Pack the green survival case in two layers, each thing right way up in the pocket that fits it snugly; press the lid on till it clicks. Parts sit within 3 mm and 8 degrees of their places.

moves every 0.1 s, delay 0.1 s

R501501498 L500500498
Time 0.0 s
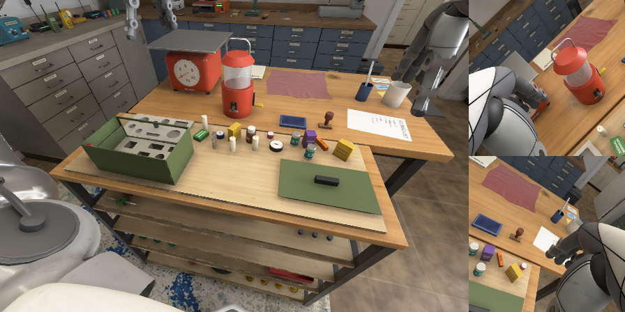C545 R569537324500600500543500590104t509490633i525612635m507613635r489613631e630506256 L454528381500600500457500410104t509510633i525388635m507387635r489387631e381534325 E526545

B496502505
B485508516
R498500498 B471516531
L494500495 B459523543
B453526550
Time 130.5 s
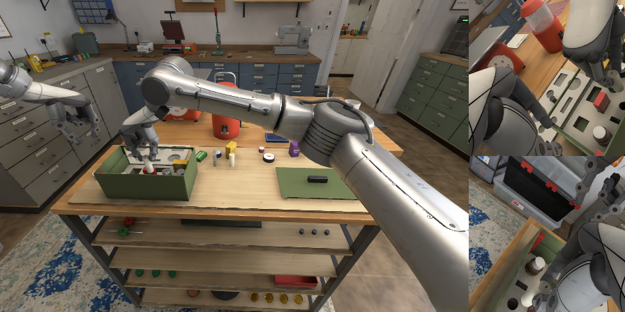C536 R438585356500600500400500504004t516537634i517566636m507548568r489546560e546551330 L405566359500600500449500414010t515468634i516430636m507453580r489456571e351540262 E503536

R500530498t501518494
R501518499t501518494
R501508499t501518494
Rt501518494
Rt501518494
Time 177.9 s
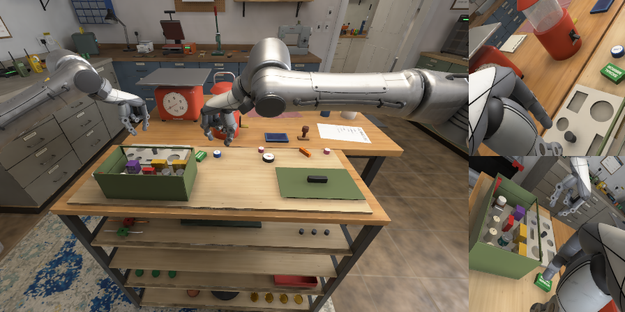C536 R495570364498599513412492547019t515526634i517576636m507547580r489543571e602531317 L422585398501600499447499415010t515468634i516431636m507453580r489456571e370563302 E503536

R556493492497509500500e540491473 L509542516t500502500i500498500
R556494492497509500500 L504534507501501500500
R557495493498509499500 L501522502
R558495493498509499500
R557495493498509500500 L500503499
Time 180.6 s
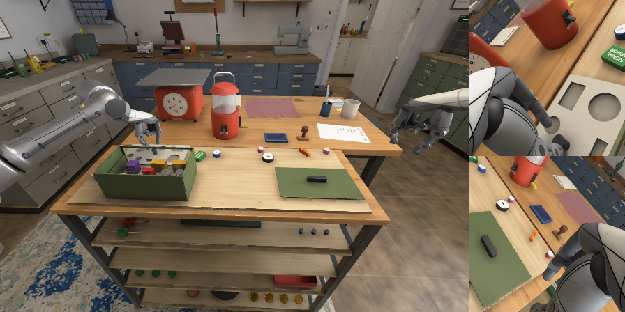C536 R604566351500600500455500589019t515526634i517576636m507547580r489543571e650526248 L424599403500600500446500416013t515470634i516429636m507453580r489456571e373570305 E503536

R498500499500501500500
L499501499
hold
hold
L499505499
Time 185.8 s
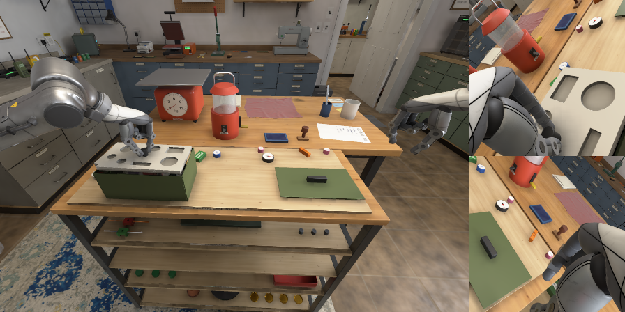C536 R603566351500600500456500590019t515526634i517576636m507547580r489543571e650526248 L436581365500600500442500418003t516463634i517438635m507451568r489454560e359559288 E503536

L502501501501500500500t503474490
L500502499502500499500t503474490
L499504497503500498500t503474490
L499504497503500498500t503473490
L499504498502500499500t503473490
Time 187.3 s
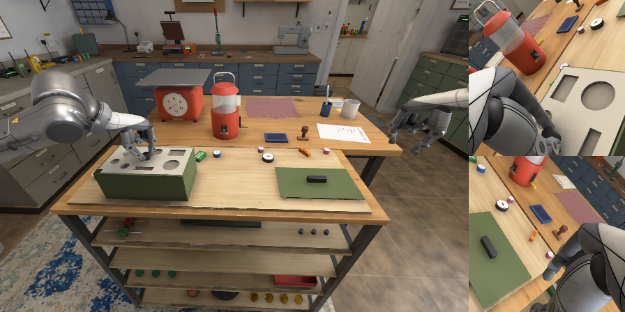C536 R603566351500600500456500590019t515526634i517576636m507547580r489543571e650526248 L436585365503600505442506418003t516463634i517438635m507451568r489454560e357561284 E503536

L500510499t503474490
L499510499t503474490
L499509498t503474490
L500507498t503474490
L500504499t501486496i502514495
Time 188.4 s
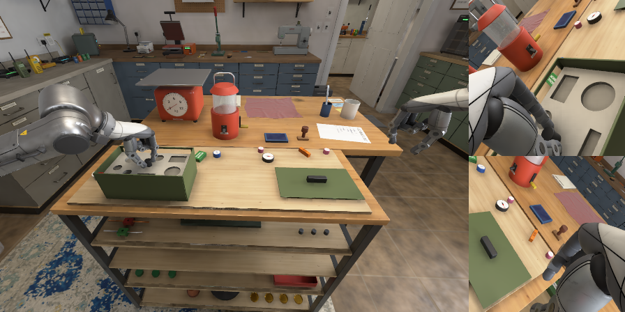C536 R603566351500600500456500590019t515526634i517576636m507547580r489543571e650526248 L436590365503600505442505418006t516466634i517435635m507451568r489454560e357564283 E503536

Lt499506500i499492500m500499504r500502505
Li499494500m500500505r500503507
Lt500501500m500502508r500503507
L500495499t500501500i500498500m500502506r500501506
L500485499m500499504
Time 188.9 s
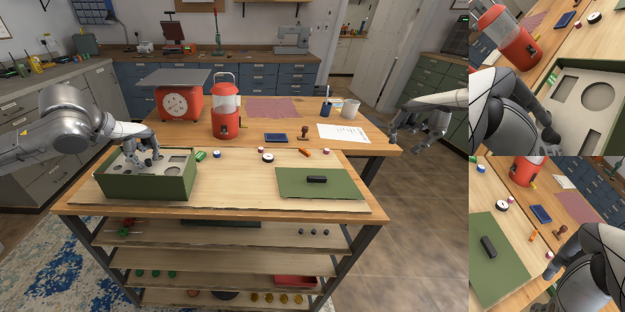C536 R603566351500600500456500590019t515526634i517576636m507547580r489543571e650526248 L436590365503600505442505418015t515471634i516428635m507453575r489457568e357564283 E503536

L507478503m500500502
L521477510m500500502r500500501
L534483517
L544491522499499500500m500500502
L549498524
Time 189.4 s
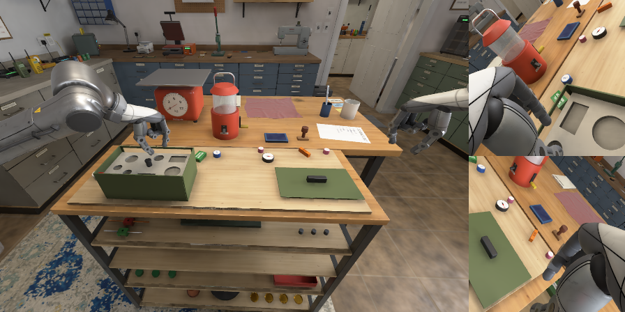C536 R603566351500600500456500590019t515526634i517576636m507547580r489543571e650526248 L446580370503600504443505418016t515472634i516427635m507453579r489457571e363562294 E503536

L550501524500499501500
L550503523
L549504523500499500500
L549506524500499500500e545499533
L549507524
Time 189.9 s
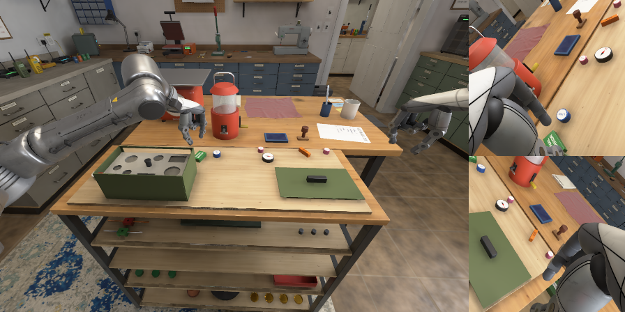C536 R603566351500600500456500590019t515526634i517576636m507547580r489543571e649526248 L475581385501600502444502417016t515472634i516427635m507453580r489457571e389565319 E503536

L550508524500499500500
L549510524
L548511524501499500500
L548513524501499500500
L547515524
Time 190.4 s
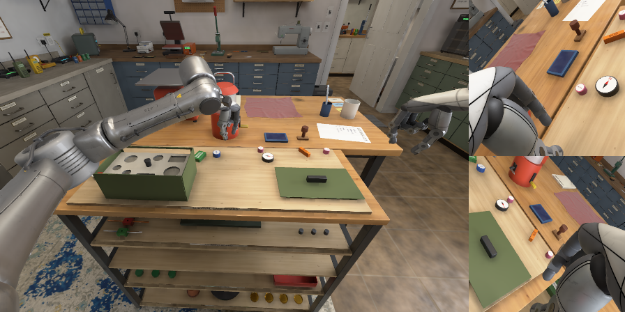C536 R603566351500600500456500590019t515526634i517576636m507547580r489543571e649526248 L498585396500600501445501417016t515472634i516427635m507453580r489457571e409565329 E503536

L547517523500499500500
L544521522
L541525521
L531526517501499499500
L519525510
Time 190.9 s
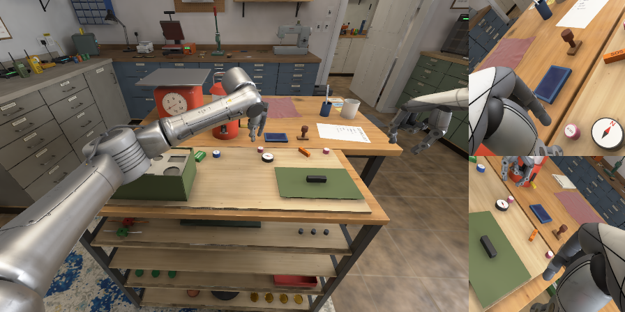C536 R603566351500600500456500590019t515526634i517576636m507547580r489543571e649526248 L522595408499600499446499416016t515472634i516427635m507453580r489457571e436566335 E503536

L507519504
L500510501
hold
L499501499
hold
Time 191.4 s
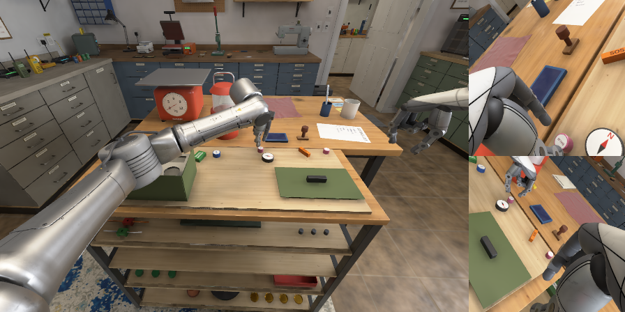C536 R603566351500600500456500590019t515526634i517576636m507547580r489543571e649526248 L525601410500600500446500416016t515472634i516427635m507453580r489457571e443569334 E503536

L499503499
L499508499
L499511499e502500500
L499512499
L499512499
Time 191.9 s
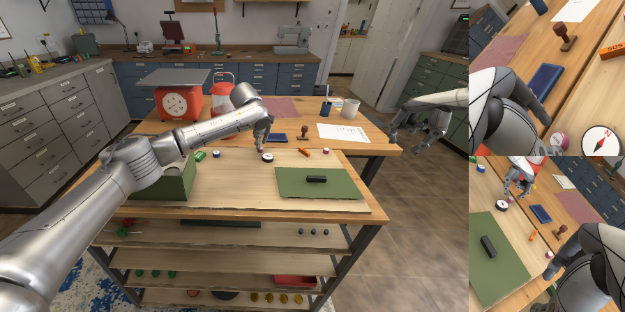C536 R603566351500600500456500590019t515526634i517576636m507547580r489543571e649526248 L526605410500600500446500416016t515472634i516427635m507453580r489457571e443571334 E503536

L499512498
L499509499
hold
hold
Li500501500
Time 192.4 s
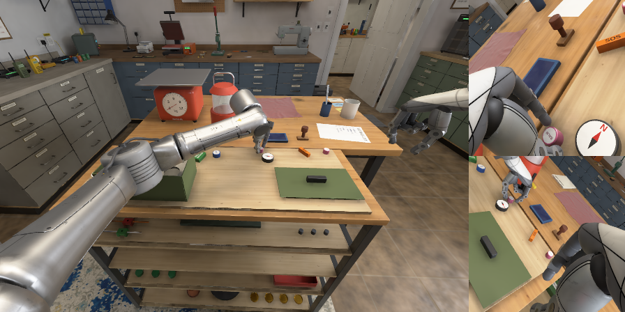C536 R603566351500600500456500590019t515526634i517576636m507547580r489543571e649526248 L526609410500600500446500416016t515472634i516427635m507453580r489457571e442573334 E503536

Lt500497500i500504500
hold
Li500505500
Lt500497500i500505500
Li500505500
Lt500501501i500501500
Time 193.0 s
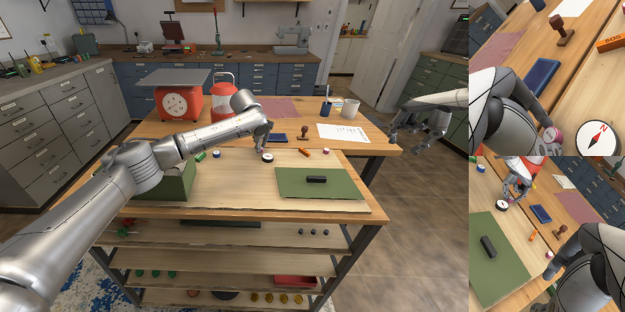C536 R603566351500600500456500590019t515526634i517576636m507547580r489543571e649526248 L526609410500600500446500416010t515469634i516432636m507453580r489457571e442573334 E503536

Lt500495499i501506498m499500499
Lt501488497i502512496m500500497r500500497
Lt502483495i503516495m500500496
L499499498t501484495r500500497
L498489498t501483495i502516495m500500497r500500497
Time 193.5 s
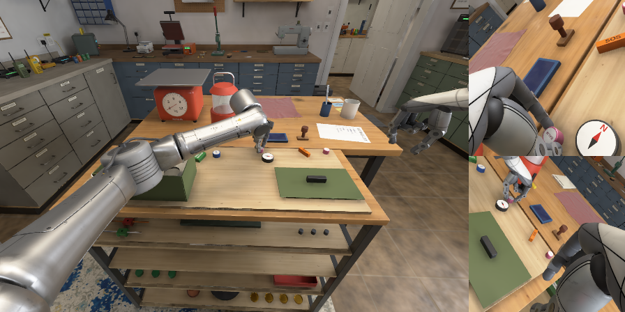C536 R603566351500600500456500590019t515526634i517576636m507547580r489543571e649526248 L526609410500600500446500416008t516468634i517434635m507453577r489457568e442573334 E503536

L496478498t501483495m500500497r500500497
L487467493501500501500t501484495m500500497r500500497
L474462488t502483495m500500497r500499497
L462464483501500501500t502483495m500500497r500499497
L454471480500500502500t502484495m500500497r500499497
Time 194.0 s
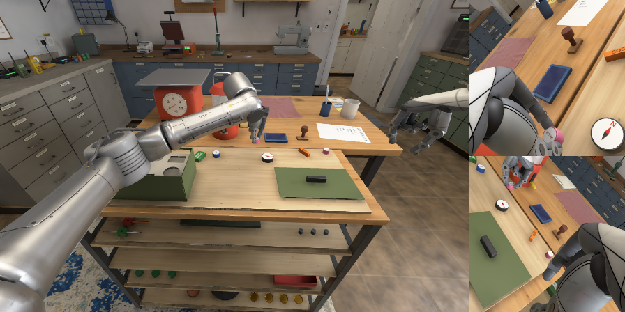C536 R603566351499600500456500590019t515526634i517576636m507547580r489543571e649526248 L518594407499600501446501416008t516468634i517434635m507452572r489456564e436568334 E503536

L450477478500500502500t502484495m500500497r500499498e454488494
L449480478500500502500t502484495m500499497e453488491
L447483477t502484495r500498499e453491488
L447486477500500502500t502484495e454492485
L446489476t502484495
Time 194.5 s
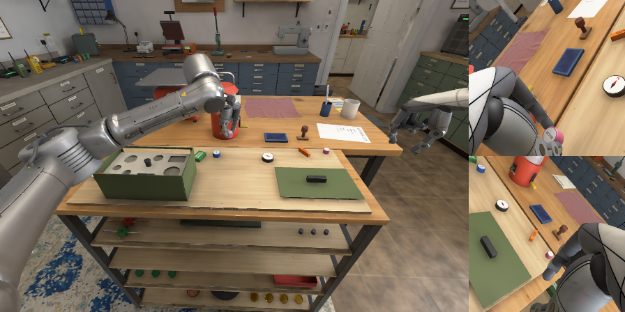C536 R603566351499600500456500590019t515526634i517576636m507547580r489543571e649526248 L490582395496600503447501415008t516467634i517434635m507451568r489454561e406563328 E503536

L446490476500500502500t502484495
L445492476t502484495
L445493476500500502500t502484495
L445495476500500502500t502484495
L445496476500500502500t502484495
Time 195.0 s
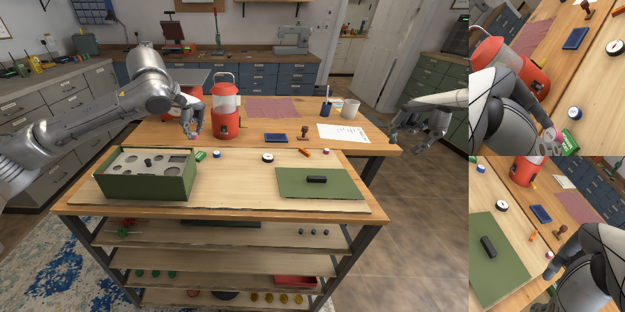C536 R603566351499600500456500590019t515526634i517576636m507547580r489543571e649526248 L463578383494600505447501415008t516467634i517434635m507451568r489453560e382561314 E503536

L445498476500500502500t502484495
L445499476500500502500t502484495
L445501476500500502500t502484495
L446503476500500502500t502484495e466484454
L446506476500500502500t502484495
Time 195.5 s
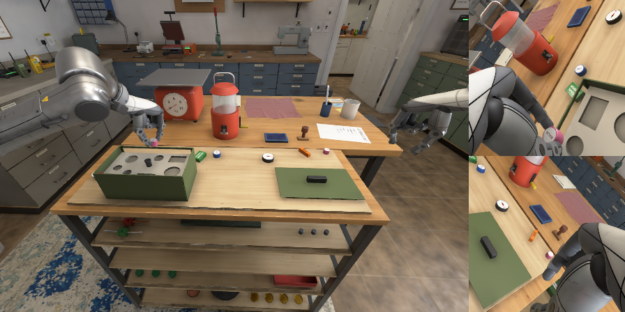C536 R603566351499600500456500590019t515526634i517576636m507547580r489543571e649526248 L437577372491599507447501415008t516467634i517434636m507451568r489453560e365558297 E503536

L447509476t502484495
L454515479500500501500t502484495
L464520484500500502500t502484495
L480522491t502484495
L493520496t502484495
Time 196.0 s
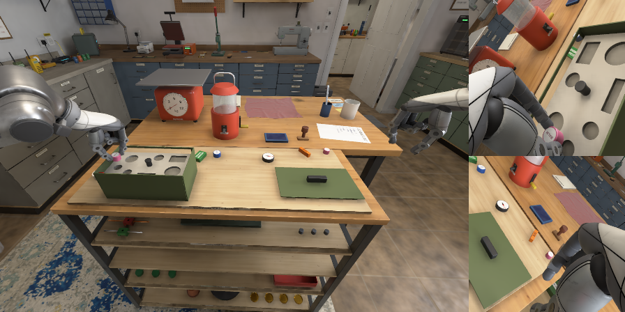C536 R603566351500600500456500590019t515526634i517576636m507547580r489543571e650526249 L414585362488599507446500416008t516467634i517434636m507451568r489453560e351550270 E503536

L499513499500500500500t502484495
Lt502484495
Lt502484495
Lt502484495
L500501499t502484495
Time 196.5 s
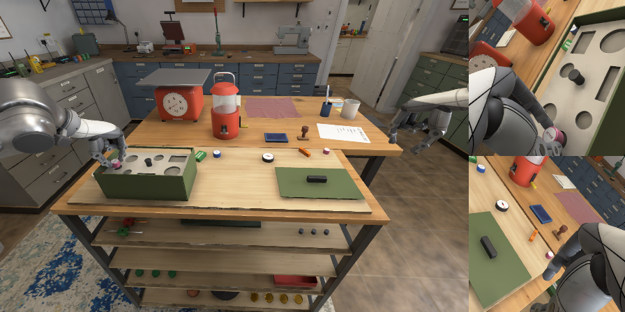C536 R603566351500600500456500590019t515526634i517576636m507547580r489543571e650526248 L414588362488599507446500416008t516467634i517434636m507451568r489453560e350551269 E503536

L500503499501500500500t502484495
L500504499503500499500t502484495
L499504499t502484495
L499504499t502484495
L500504499t502484495
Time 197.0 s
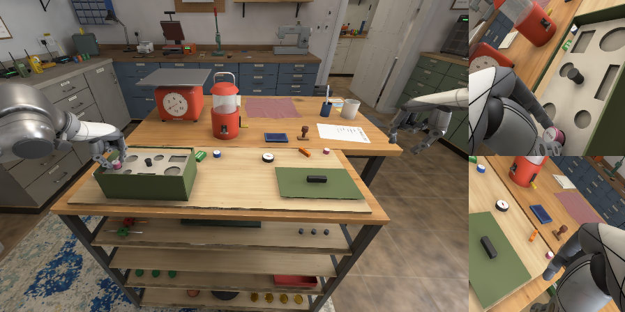C536 R603566351500600500456500590019t515526634i517576636m507547580r489543571e650526248 L414589362489599510446503416008t516467634i517434636m507451568r489453560e350551267 E503536

L501504500t502484495
L501502499t502484495
L500501498499500498500t502484495
L499501499498500496500t502484495
L498501500496500494500t501484495
